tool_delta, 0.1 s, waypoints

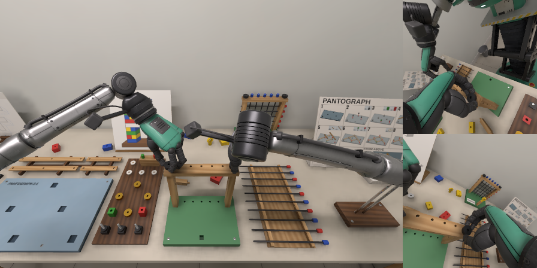R 92 359 299, 0 100 1, 29 -1 96, 17, tips 14 31 124, 24 64 125, 6 61 125, -10 43 56, -22 42 51. L -90 358 299, 1 100 0, -88 1 48, 18, tips 16 -29 124, 23 -61 125, 6 -63 125, -10 -43 56, -22 -42 51. Base. Head 0 35. Camera 1354, 0 64 77, 100 0 0

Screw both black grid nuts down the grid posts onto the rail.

R501499500502500490485t500501500i501499500r500500500l500500500 L500500500499500490486t500499500r501501501l501501500 B500500500 E496502
